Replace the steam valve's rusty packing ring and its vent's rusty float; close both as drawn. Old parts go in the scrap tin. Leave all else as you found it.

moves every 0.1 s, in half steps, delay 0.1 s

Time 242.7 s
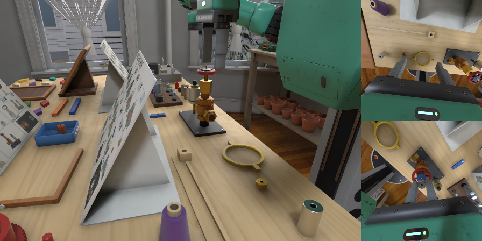C523 R519527434500600500405500530020e506477526 L515521375500600500481500598074e547472289

Re485546492
Re485546488
Re485548483 L497502499
Re486544482
Re487542480
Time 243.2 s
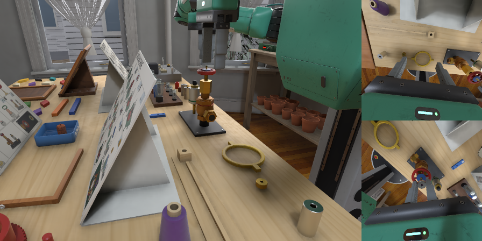C523 R519526434500600500405500530020e501494523 L515521375500600500481500598074e547472289

Re487544475
hold
hold
hold
hold
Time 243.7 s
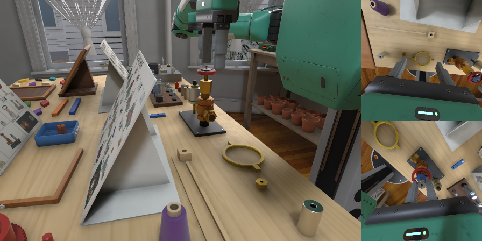C523 R519526434500600500405500530020e499505520 L515521375500600500481500598074e547473289

hold
R496516497
R499526498e503486505
R499526498e505474509
R497520499e505474509
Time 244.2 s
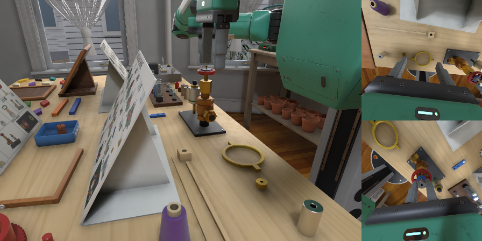C523 R519530434500600500405500530020e499505520 L515521375500600500481500598074e547472289

R497518499e505474509
R496512497e504470507
R497508499e502478504
R497508499500500500500
hold
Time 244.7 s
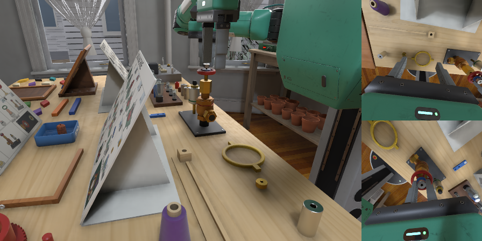C523 R519532434500600500405500530020e500502522 L515521375500600500481500598074e547472289

hold
R497508499500550500500e509446509
R497508499500600500500e511438512
R497506499500616500500e509454509
R497506499500618500500
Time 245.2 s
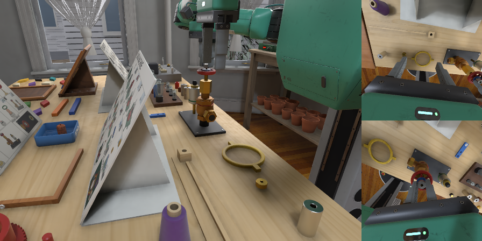C523 R519532434499600500429500571020e501496524 L515521375500600500481500598074e547473289

R497506499500618500500
R497506499500618500500e509460504
R497506499500618500500
R498506496500618500500
R498506496500618500500e509460504
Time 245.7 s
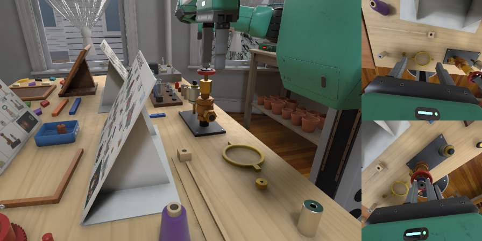C523 R519532434499600500533500594019e502490525 L515521375500600500481500598074e547472289

R498506496500618500500
R498506496500618500500e512458505
R498506496500618500500
R498506496500618500500
R498506496500618500500
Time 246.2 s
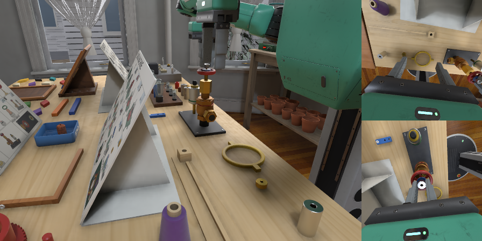C523 R519532434500600500599500511019e504483525 L515521375500600500481500598074e547472289

R498506496500618500500
R496506497500618500500
R496506497500618500500
R496506497500618500500
R496506497500618500500e517456502
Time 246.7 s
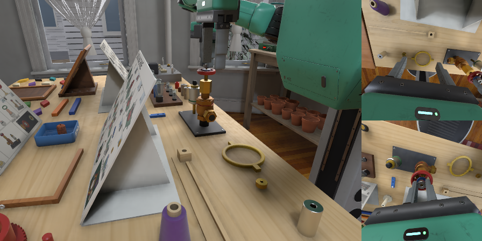C523 R519533434500600500553500415019e506478526 L515521375500600500481500598074e547472289

R496506497500618500500
R496506497502618499500
R496506497502618499500e518456500
R496506497500618500500e528440497
R496506497500610500500
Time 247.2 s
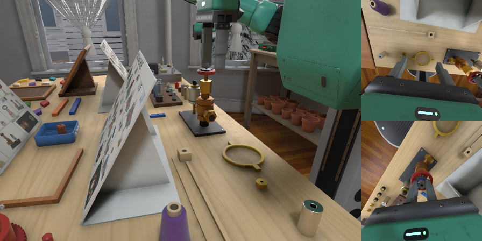C523 R519533434500600500446500416019e508471525 L515521375500600500481500598074e547472289

R497506499502568499500
R497506499502524499500
hold
hold
R497506499500500500512
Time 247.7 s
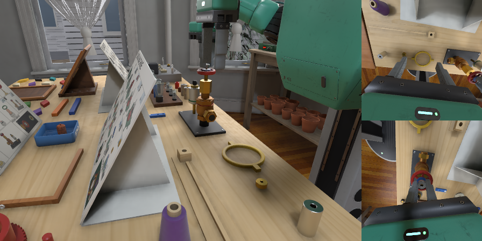C523 R519533434500600500417500445019e510465525 L515521375500600500481500598074e547473289

hold
hold
R498502496
R498502496500492500500
R498502496500450500500e507490505
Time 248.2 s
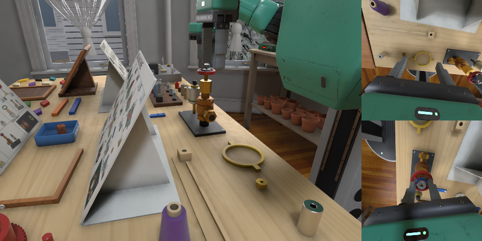C523 R519533434500600500417500444031e510465525 L515521375500600500481500598074e547472289

R497500499500406500500
R497500499500386500500
R497502499499384498500e498514510
R496502497499384498500
R496502497500382500500
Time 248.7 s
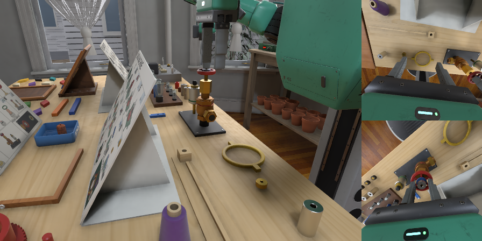C523 R519533434500600500495500400031e508471525 L515521375500600500481500598074e547472289

R497502499500384500500e499508503
R497502499499384498500
R497502499499384498500
R496502497498384501500e500508504
R496502497498384501500
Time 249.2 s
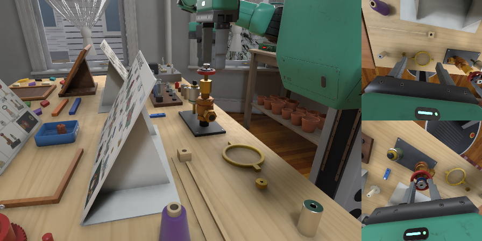C523 R519533434500600500588500452031e505479525 L515521375500600500481500598074e547472289

R499502498499382498500
R497502499499382498500e499508503
R496502497500384500500
R497502499500384500500
R497502499499382498500e499508498
